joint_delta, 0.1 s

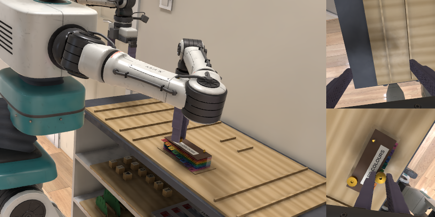R joints 74 65 -72 127 88 -97 -50, 356 -264 886, -1 0 -100, -94 -35 1, 23. L joints 101 45 -90 113 -80 94 -112, 410 179 953, 0 0 -100, 0 -100 0, 128. Torso joints 317. Base. Camera -401 -1131 1399, 58 73 -35, 80 -58 11

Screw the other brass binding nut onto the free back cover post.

R496510506469494501214494
